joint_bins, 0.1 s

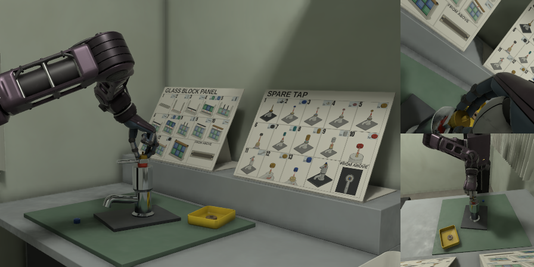R joints 117 29 -119 104 71 -67 93, 556 -85 997, 0 0 -100, 97 -22 0, 17, tips 11 25 104, 21 53 105, 6 55 105, -8 36 47, -18 35 43. Torso joints 623. Camera -186 -1143 1202, 67 74 -11, 74 -67 1

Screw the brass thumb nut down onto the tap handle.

128 128 128 128 128 128 128 6 128 128 128 128 128 128 128 128 128 128 128 128 128 128 128 128
